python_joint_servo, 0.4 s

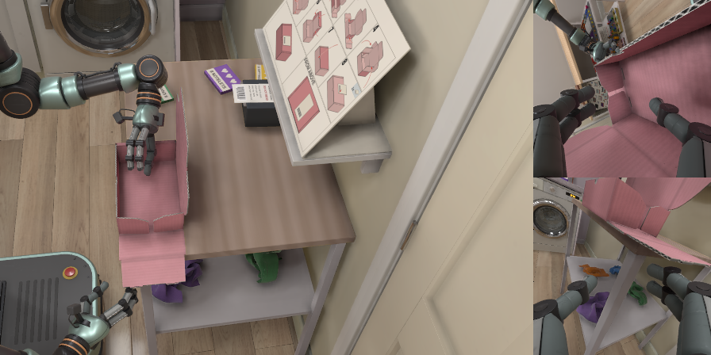R joints -22 26 67 133 -72 -66, 329 -250 755, 54 83 -9, 79 -47 41, 60, tips 0 -39 145, 12 37 147, -12 38 146. L joints 6 -8 97 51 -108 -97, 408 -2 889, -18 -82 -54, 31 47 -83, 65, tips 0 42 145, 12 -41 147, -12 -40 147. Torso joints 734. Base. Camera 421 -941 1967, 20 62 -76, 98 -19 10
right.servo_j([-0.381, 0.457, 1.176, 2.319, -1.252, -1.157])
right.gripper.move(0.060)
right.move_thumb(0.000, -0.039, 0.145)
right.move_index(0.012, 0.037, 0.147)
right.move_middle(-0.012, 0.038, 0.146)
left.servo_j([0.113, -0.147, 1.691, 0.894, -1.892, -1.700])
left.gripper.move(0.065)
left.move_thumb(0.000, 0.042, 0.145)
left.move_index(0.012, -0.041, 0.147)
left.move_middle(-0.012, -0.040, 0.147)
torso.move(0.734)
base.move(0.000, 0.000, 0.000)

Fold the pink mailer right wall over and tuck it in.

right.servo_j([-0.383, 0.457, 1.178, 2.322, -1.249, -1.157])
right.move_thumb(0.000, -0.040, 0.146)
right.move_index(0.012, 0.038, 0.147)
right.move_middle(-0.012, 0.037, 0.146)
left.servo_j([0.096, -0.149, 1.626, 0.914, -1.855, -1.781])
left.gripper.move(0.110)
left.move_thumb(0.000, 0.068, 0.146)
left.move_index(0.012, -0.066, 0.147)
left.move_middle(-0.012, -0.067, 0.147)
